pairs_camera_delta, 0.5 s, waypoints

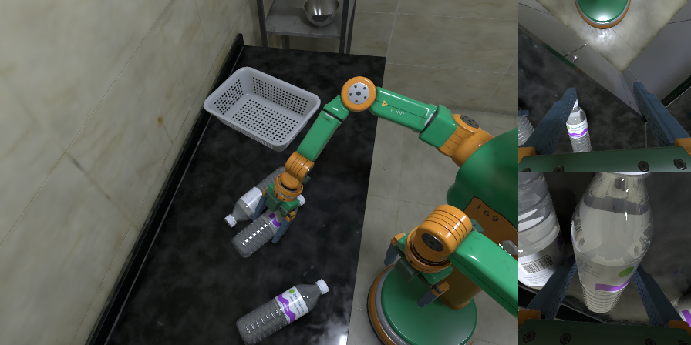R 19 150 962, -33 73 61, 64 64 -42, 73. L 279 205 673, 12 55 82, 48 69 -53, 80. Camera 906, -11 -55 -83

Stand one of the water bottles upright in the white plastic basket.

R: position x=+0 y=+0 z=+0 rotation rx=+0.0 ry=+0.1 rz=-0.1 grip=-28 | L: position x=+0 y=+0 z=+0 rotation rx=+0.0 ry=+0.0 rz=+0.0
